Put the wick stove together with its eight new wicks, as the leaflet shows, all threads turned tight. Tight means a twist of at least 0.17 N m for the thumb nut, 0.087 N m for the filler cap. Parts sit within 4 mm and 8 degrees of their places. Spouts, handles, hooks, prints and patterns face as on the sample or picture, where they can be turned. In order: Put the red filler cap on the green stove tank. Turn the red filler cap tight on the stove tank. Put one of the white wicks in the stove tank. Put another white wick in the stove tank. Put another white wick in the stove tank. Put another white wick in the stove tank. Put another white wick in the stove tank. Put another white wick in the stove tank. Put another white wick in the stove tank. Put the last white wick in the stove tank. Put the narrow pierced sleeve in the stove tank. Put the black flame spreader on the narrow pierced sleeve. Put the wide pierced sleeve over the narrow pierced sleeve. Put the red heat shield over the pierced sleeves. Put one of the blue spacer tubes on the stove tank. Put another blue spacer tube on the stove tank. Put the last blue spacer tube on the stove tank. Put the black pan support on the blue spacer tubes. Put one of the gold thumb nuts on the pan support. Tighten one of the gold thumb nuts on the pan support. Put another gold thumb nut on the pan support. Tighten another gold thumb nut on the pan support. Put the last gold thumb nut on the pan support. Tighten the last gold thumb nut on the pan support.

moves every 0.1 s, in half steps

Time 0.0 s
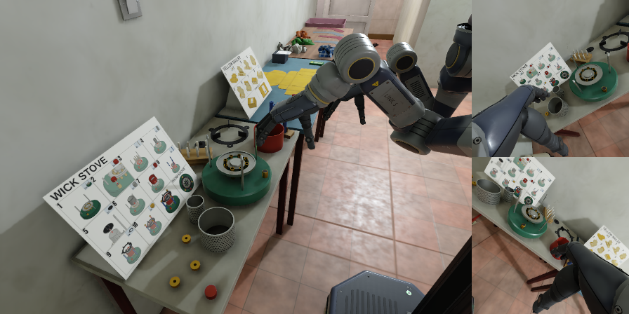C536 R587611453500600500406500535096t515488623i521606624m504606625r487607622l472604602e660620450 L527588386500600500594500465096t515512623i521394624m504394625r487393622l472396602e607586389

R501498496 L501500496
R501504498e500504500 L501504496
R501516498e500516500 L501514496e500516500
R501524496e499526502 L501524498e500524500
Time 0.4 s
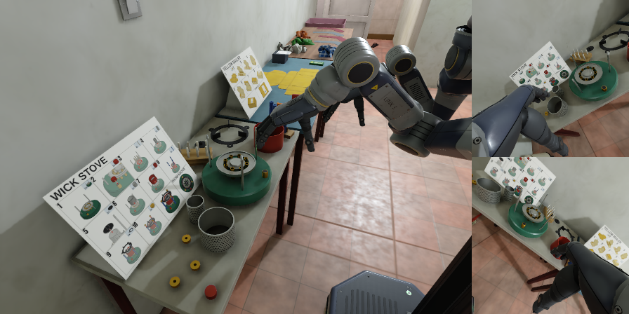C536 R587613453500600500406500535096t515488623i521606624m504606625r487607622l472604602e660621450 L527590386500600500594500465096t515512623i521394624m504394625r487393622l472396602e607588389

R501520496e499522504 L501520498e499522502
L501508498
hold
hold
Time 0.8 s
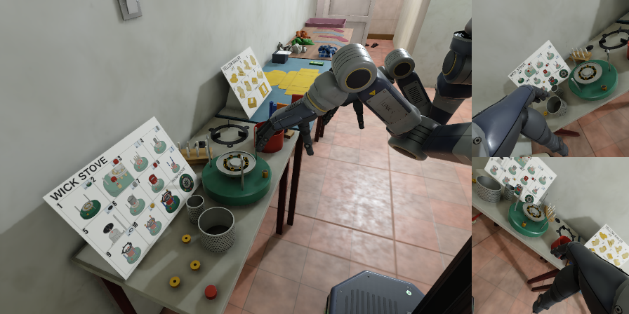C536 R587616453500600500406500535096t515488623i521606624m504606625r487607622l472604602e660624451 L527593386500600500594500465096t515512623i521394624m504394625r487393622l472396602e606590389

hold
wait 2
L499498497
L497494497499502504500
L491488494499504508500e489506496
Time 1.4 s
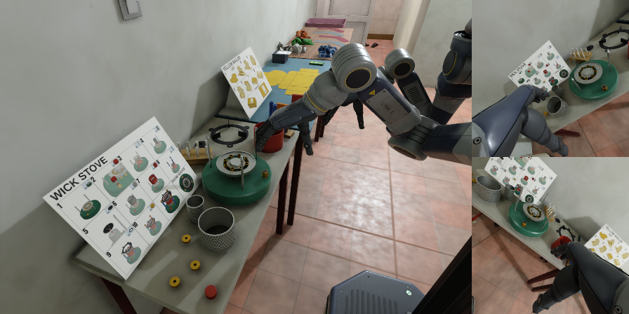C536 R587616453500600500406500535096t515488623i521606624m504606625r487607622l472604602e660624450 L526592386499600499594501465096t515512623i521394624m504394625r487393622l472396602e606591389

L485484494498504510500e480512492
L481480495496504511500e473510492
L476476495495506513500e470510490
L471470493493508517500e464512488
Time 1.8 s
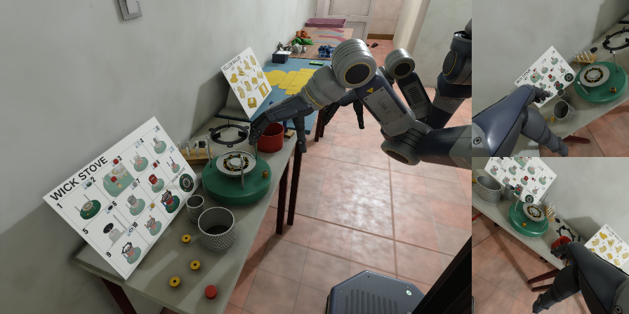C536 R587616453500600500406500535096t515488623i521606624m504606625r487607622l472604602e660624451 L521588385490599496592507461096t515512623i521394624m504394625r487393622l472396602e601593387

L467466491493510519500e457514483
L464464488495508519500e452514479
L460460482498504521500e447512477
L457458479501504520500e442510473
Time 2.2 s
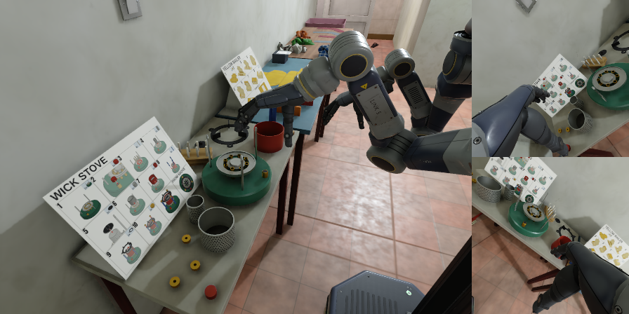C536 R587616453500600500406500535096t515488623i521606624m504606625r487607622l472604602e660624451 L512580383475597493587519455096t515512623i521394624m504394625r487393622l472396602e590596383

L456458476499504519500e440510468
L455458472498504521500e437510462
L458460470498504521500e438512456
L459462469495506519500e438512450
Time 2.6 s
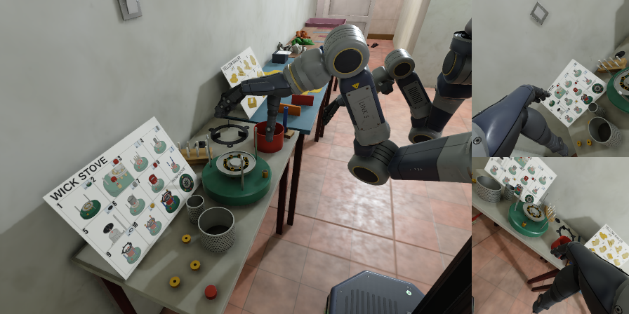C536 R587616453500600500406500535096t515488623i521606624m504606625r487607622l472604602e660624451 L503571379462592493583530453096t515512623i521394624m504394625r487393622l472396602e576598375

L459466467493506519500e439512442
L462472466491506518500e442512434
L465478464487508516500e444512429
R503500499 L467486463486510514500e448512424
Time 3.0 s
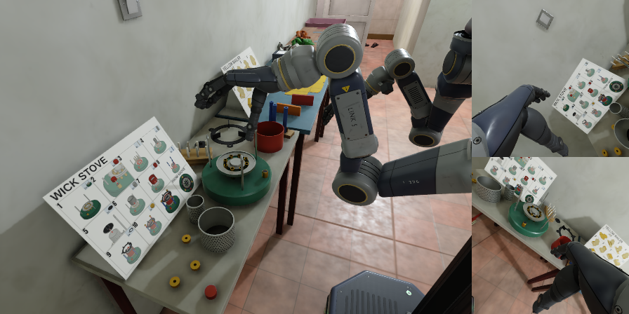C536 R587616452500600500406500535096t515488623i521606624m504606625r487607622l472604602e660624450 L493564372450586489576537446096t515512623i521394624m504394625r487393622l472396602e563600360

L470498462486510509500e455512418
L473508459483508506500e462510412
L476518456482508502500e470510408
L480528453484510498500e479510406
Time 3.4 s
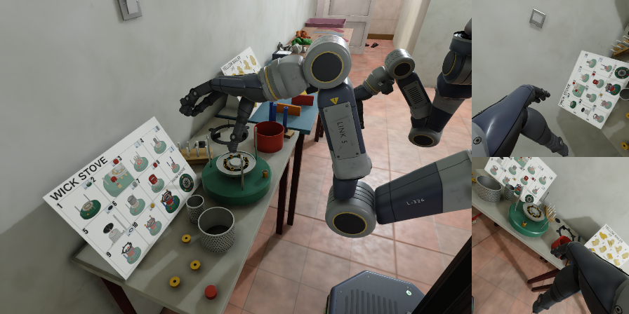C536 R587616453500600500406500535096t515488623i521606624m504606625r487607622l472604602e660624450 L485565362443580480569533435096t515512623i521394624m504394625r487393622l472396602e554603341

L481538450485510494500e486510404
L486548447484508492500e495510403
L492556445485508488500e503508405
L497562443489508485500e511506407
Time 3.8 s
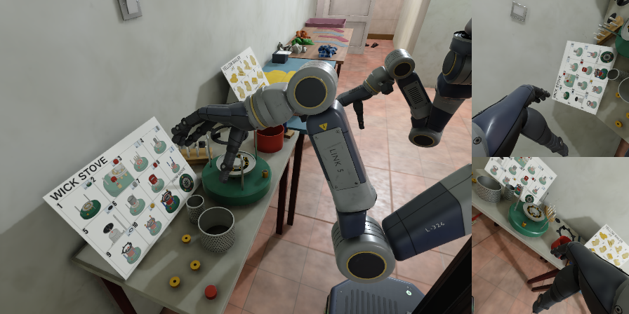C536 R587616452500600500406500535096t515488623i521606624m504606625r487607622l472604602e660624450 L482576351447581474566520427096t515512623i521394624m504394625r487393622l472396602e553605320

L503564439492506482500e518506410
L508558432497502480500e522502416
L513548430503498482500e525498420
L518544432507496481500e531498422
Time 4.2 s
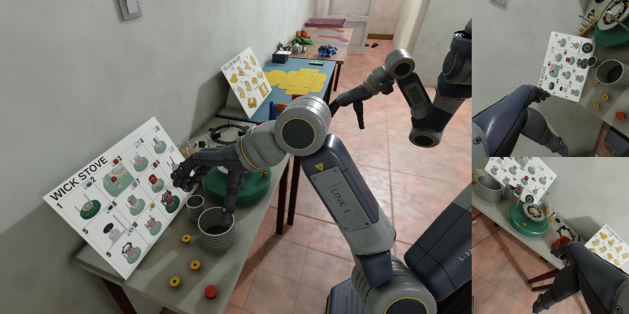C536 R587616452500600500406500535096t515488623i521606624m504606625r487607622l472604602e660624450 L483589336458587473566508426096t515512623i521394624m504394625r487393622l472396602e558605300

L522540433509496482500e535498428
L526538435511496483500e539496434
L531538439512494481500e541496439
L534536442512492481500e541496445
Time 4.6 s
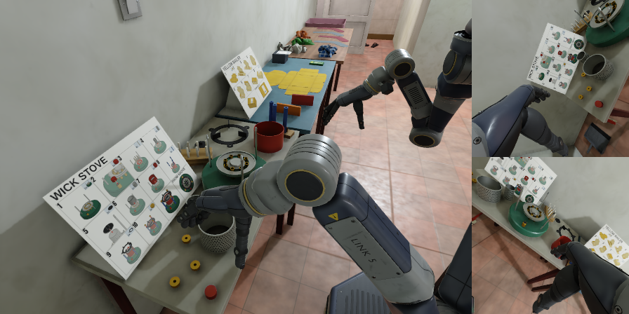C536 R587616452500600500406500535096t515488623i521606624m504606625r487607622l472604602e660624450 L489599322472594478570504429096t515512623i521394624m504394625r487393622l472396602e566605285

L536532447513492484500e543496450
L535530454513492484500e543496457
L536528458513494484500e541496462
L536526463512494485500e540496469
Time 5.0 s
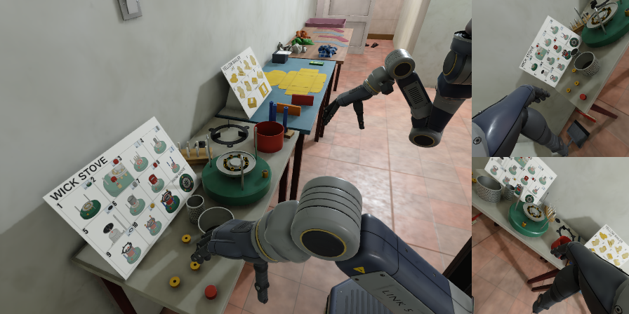C536 R587616452500600500406500535096t515488623i521606624m504606625r487607622l472604602e660624450 L496606312484598486574502433096t515512623i521394624m504394625r487393622l472396602e576605275

L534522468511492487500e539496472
L533518472511494489500e535496477
L529514477511494489500e529498481
L524512482508494490500e525498486
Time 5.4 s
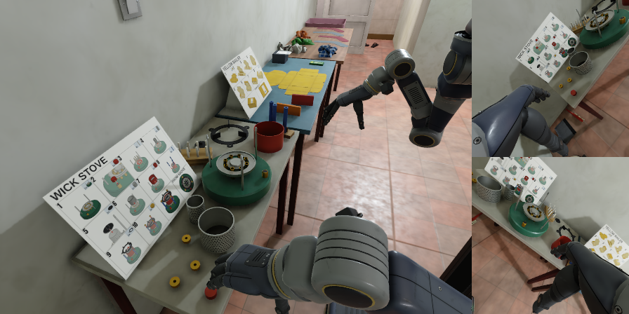C536 R587616452500600500406500535096t515488623i521606624m504606625r487607622l472604602e660624450 L504611305495600495578501437096t515512623i521394624m504394625r487393622l472396602e585604270

L521510485507496492500e522498487
L518508488507496494500e519498490
L514504493e513498494
L509502495503498499500e508500497
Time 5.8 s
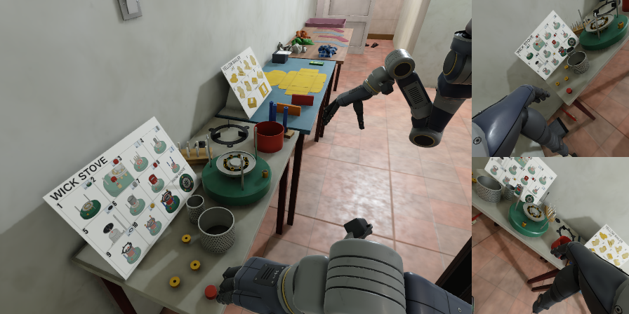C536 R587616452500600500406500535096t515488623i521606624m504606625r487607622l472604602e660624450 L508613302500600499580500439096t515512623i521394624m504394625r487393622l472396602e589604267

hold
hold
hold
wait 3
L504496501
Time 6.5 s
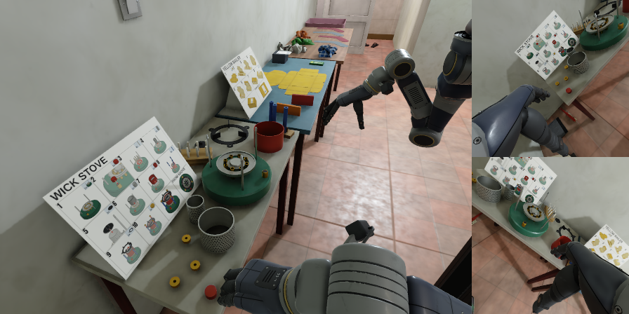C536 R587616452500600500406500535096t515488623i521606624m504606625r487607622l472604602e660624450 L508614302500600500580500440096t515512623i521394624m504394625r487393622l472396602e589604267

L506496502
hold
hold
hold
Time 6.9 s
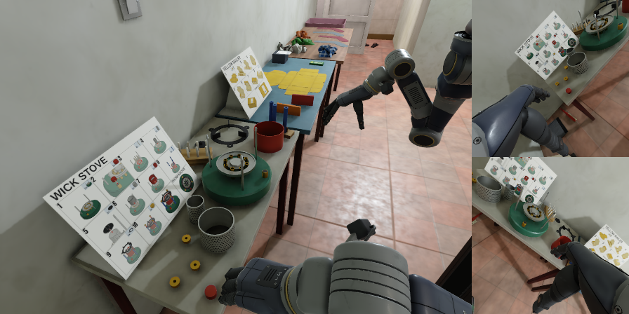C536 R587616452500600500406500535096t515488623i521606624m504606625r487607622l472604602e660624450 L508613302500600500580500440096t515512623i521394624m504394625r487393622l472396602e590604267

B502497501
B508492503
B516484506
B524477509
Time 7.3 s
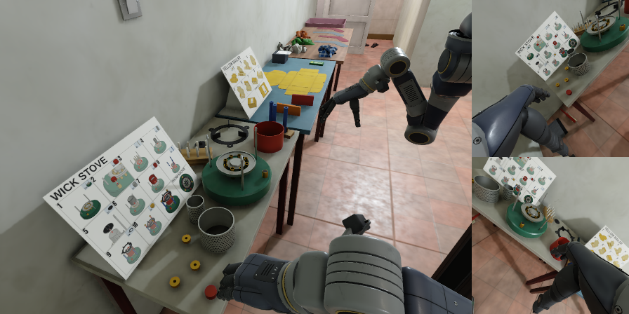C536 R584615457500600500406500534096t515488623i521606624m504606625r487607622l472604602e657624455 L507613306500600501581501441096t515512623i521394624m504394625r487393622l472396602e588604271

B530470511
B535465513
B539461515
B543458516
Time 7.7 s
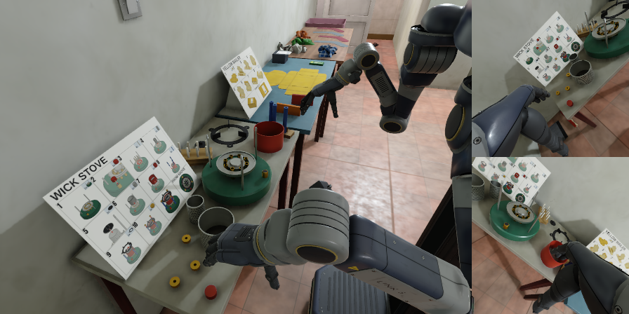C536 R570616476500600500405500530096t515488623i521606624m504606625r487607622l472604602e645624475 L499613322500600500583500444096t515512623i521394624m504394625r487393622l472396602e583604288

B545455517
B546454518
B546455518
B545456517
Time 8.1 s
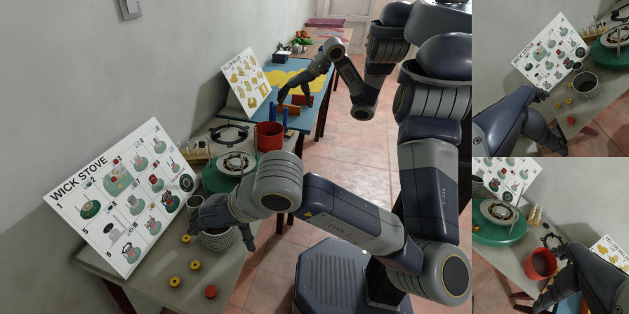C536 R551616498500600500403500524096t515488623i521606624m504606625r487607622l472604602e626624501 L489613340500600500586500449096t515512623i521394624m504394625r487393622l472396602e575604311

B542459515
B538463514
B532467512
B526473510
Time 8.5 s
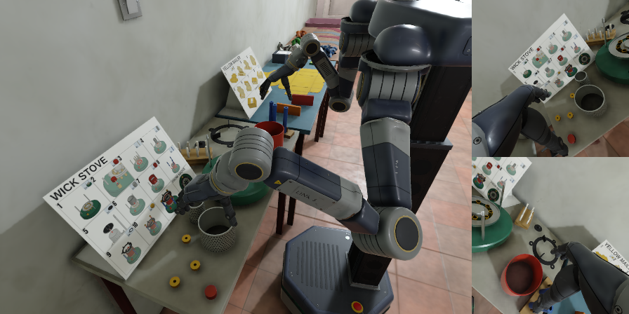C536 R535616515500600500402500520096t515488623i521606624m504606625r487607622l472604602e609624521 L480613354500600500588500453096t515512623i521394624m504394625r487393622l472396602e567604330

B520480508
B513487506
B506494503
hold
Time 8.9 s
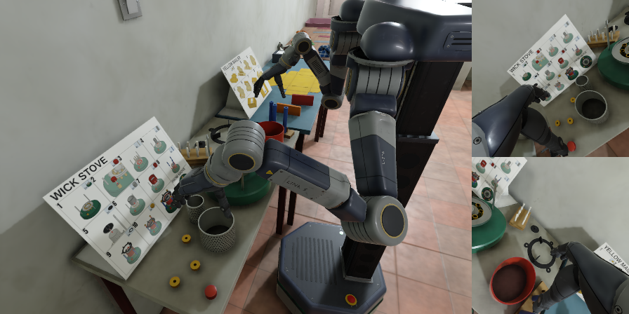C536 R530616519500600499402500519096t515488623i521606624m504606625r487607622l472604602e603624529 L478613358500600500589500454096t515512623i521394624m504394625r487393622l472396602e564604337

hold
hold
hold
hold
